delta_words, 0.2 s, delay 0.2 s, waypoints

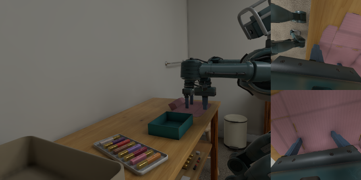R 357 319 1223, -1 100 1, -53 0 -84, 100. L 392 291 1028, 0 100 0, -82 0 58, 0. Base. Camera 1113, -1 15 99, 100 7 0

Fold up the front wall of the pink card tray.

R right 4 down 17 near 1 tipnear 1 cw 1 open 1 L right 4 down 25 away 3 tipaway 0 open 1 B500500500
